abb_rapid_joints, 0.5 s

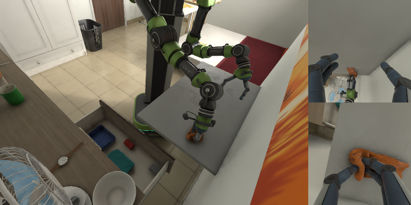R joints -33 55 29 -33 -60 -122, 706 124 878, -2 0 -100, -97 25 2, 4, tips 0 -9 145, 12 12 146, -12 12 146. L joints 41 -13 129 21 -67 -156, 442 378 921, 47 -36 -81, 63 78 1, 100, tips 0 59 145, 12 -58 146, -12 -58 147. Torso joints 619. Base. Camera 1072 -115 1487, -68 6 -73, 1 100 7
T_ROB_R: MoveAbsJ [-32.9,55.0,29.0,-32.7,-59.8,-121.7], vmax, fine, tool0;
T_ROB_R: g_MoveTo 3.5;
T_ROB_R: Set_thumb [0.0,-8.6,144.9];
T_ROB_R: Set_index [11.5,12.1,146.4];
T_ROB_R: Set_middle [-11.5,12.0,146.4];
T_ROB_L: MoveAbsJ [40.7,-12.8,128.6,21.0,-67.2,-155.9], vmax, fine, tool0;
T_ROB_L: g_MoveTo 99.7;
T_ROB_L: Set_thumb [0.0,58.8,145.3];
T_ROB_L: Set_index [11.5,-57.6,146.5];
T_ROB_L: Set_middle [-11.5,-58.3,146.8];
Set_torso [618.7];
Set_base [0.0,0.0,0.0];

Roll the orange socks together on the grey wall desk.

T_ROB_R: MoveAbsJ [-38.7,41.8,52.4,-50.1,-65.4,-114.1], vmax, fine, tool0;
T_ROB_R: g_MoveTo 0.0;
T_ROB_R: Set_thumb [0.0,-2.6,142.9];
T_ROB_R: Set_index [11.5,8.0,144.4];
T_ROB_R: Set_middle [-11.5,6.4,144.4];
T_ROB_L: g_MoveTo 100.2;
T_ROB_L: Set_thumb [0.0,59.3,145.1];
T_ROB_L: Set_index [11.5,-58.0,146.4];
T_ROB_L: Set_middle [-11.5,-58.4,146.1];
Set_base [-0.1,-0.2,0.0];
